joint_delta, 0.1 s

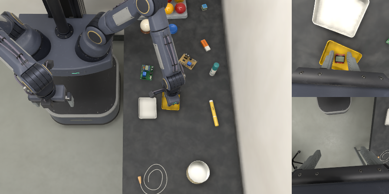R joints -39 39 8 59 -19 97 46, 442 57 1076, 0 0 -100, 0 100 0, 110. L joints 59 19 19 104 -29 47 81, 329 494 800, 0 0 -100, -97 -26 0, 35. Torso joints 418. Camera 833 345 2182, -35 3 -94, 1 100 3

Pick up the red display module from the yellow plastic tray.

L499504498501498495502500
